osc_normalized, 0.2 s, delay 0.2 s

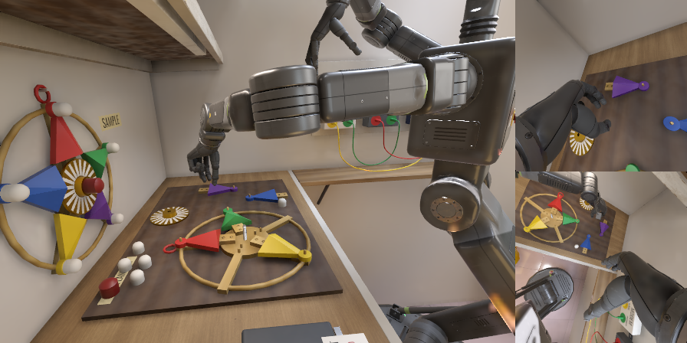R 271 155 1271, -33 -24 -91, 78 48 -40, 96, tips 15 -12 123, 21 106 124, 4 106 125, -13 107 122, -28 104 102. L 519 431 950, -1 -2 -100, -100 8 1, 32, tips 15 -23 124, 23 -70 125, 6 -70 125, -10 -40 66, -21 -39 60. Base. Camera -117 823 1211, 69 -65 -31, -69 -72 -4

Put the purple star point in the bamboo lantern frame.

[0.002, 0.000, 0.000, 0.000, 0.000, 0.000, -1.00, 0.000, 0.000, 0.000, 0.000, 0.000, 0.000, 0.000, 0.000, 0.000, 0.000, 0.000, 0.000, 0.000, 0.000, 0.000, 0.184, -0.055, -0.003, 0.001, -0.011, -0.301, 0.34, 0.000, 0.000, 0.000, 0.000, 0.000, 0.000, 0.000, 0.000, 0.000, 0.000, 0.000, 0.000, 0.000, 0.000, 0.000, 0.000, 0.000, 0.000]
